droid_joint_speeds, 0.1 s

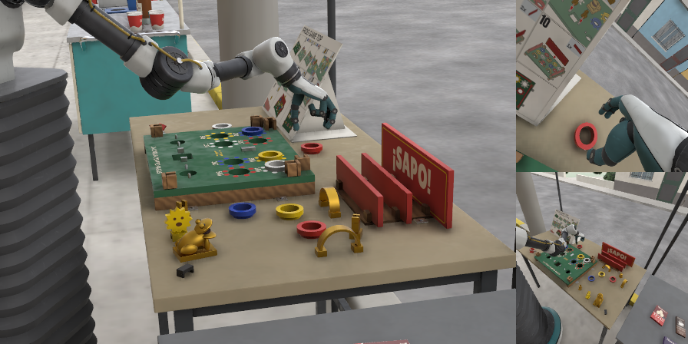R joints 23 40 61 10 -63 48, 470 -642 76, 0 1 -100, 51 -86 0, 67, tips 15 6 125, 24 87 126, 6 88 125, -10 40 65, -21 39 59. Torso joints 424. Base. Camera -1426 -1193 600, 89 33 -31, 34 -94 -4

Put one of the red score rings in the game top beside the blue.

[0.00, -0.01, -0.04, -0.01, 0.04, 0.00, 0.30, 0.000, 0.000, 0.000, 0.000, 0.000, 0.000, 0.000, 0.000, 0.000, 0.000, 0.000, 0.000, 0.000, 0.000, 0.000, 0.000, 0.000, 0.000, 0.00]
